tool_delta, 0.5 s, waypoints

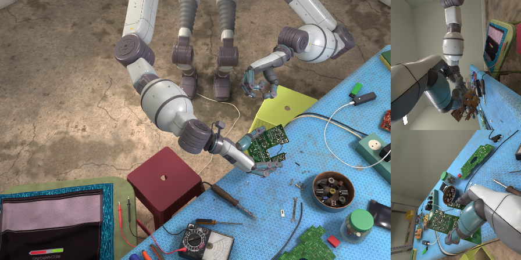R 236 1261 795, 82 24 52, 38 45 -81, 99, tips 21 -1 155, 30 124 155, 5 113 155. L 217 1226 966, -4 37 -93, 95 29 8, 12, tips 25 -35 132, 26 -79 134, 8 -54 92. Camera 1397, 0 83 56, 100 0 0

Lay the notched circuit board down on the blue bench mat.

R483499503490465477484t502528501i498478503m500495500 L529478486479465513501t500500501i500498500m500500501
